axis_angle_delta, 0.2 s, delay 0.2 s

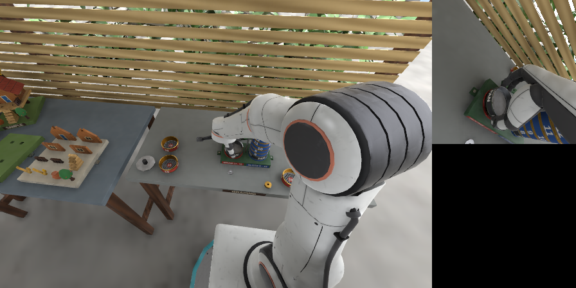R 557 143 69, 1 -25 -97, 100 1 1, 83, tips 22 12 177, 34 116 178, 9 117 178, -15 60 80, -31 59 72. Base. Camera 17 166 736, 63 8 -77, 12 -99 0

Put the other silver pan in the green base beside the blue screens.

position: 0.0 -0.1 -1.1; rotation: -0.04 -1.00 0.03 0.4; gripper: 6.9; thumb: 0.2 2.9 -0.3; index: -0.2 -1.4 -0.2; middle: 0.0 -1.5 -0.3; ring: 0.0 0.0 0.0; little: 0.1 0.0 0.0
base: 0.0 0.0 0.0
